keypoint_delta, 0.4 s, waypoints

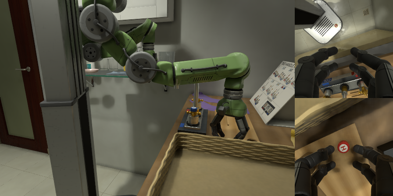R 285 312 599, -1 100 0, -73 0 68, 36, tips 18 -26 147, 18 26 146, -18 26 146, -18 -26 146. L 5 154 967, 0 100 0, 64 0 77, 24, tips 18 20 147, 18 -20 147, -18 -20 147, -18 20 147. Base. Camera 345, 0 26 97, 100 1 0

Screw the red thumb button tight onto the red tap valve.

R499507500505501496499501502i500501500m500500500r500501500 L500500500503500503497500497t500500501i500500500m500500500r500500500
